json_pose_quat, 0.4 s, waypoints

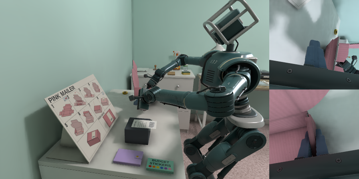R 539 -176 38, 55 36 -75, 1 -90 -43, 9. L 538 169 109, 54 -66 -52, 0 -62 79, 0. Base. Camera 379 1068 483, 17 -94 -30, -98 -18 -1
{"right": {"position": [0.539, -0.176, 0.038], "rotation": [0.213, -0.934, 0.059, -0.280], "gripper": 0.009}, "left": {"position": [0.538, 0.169, 0.109], "rotation": [0.419, 0.863, 0.126, 0.253], "gripper": 0.000}, "base": [0.000, 0.000, 0.000]}

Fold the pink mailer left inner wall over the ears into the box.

{"right": {"position": [0.539, -0.170, 0.035], "rotation": [0.105, -0.953, 0.032, -0.284], "gripper": 0.006}, "left": {"position": [0.538, 0.153, 0.099], "rotation": [0.418, 0.863, 0.126, 0.252], "gripper": 0.015}}
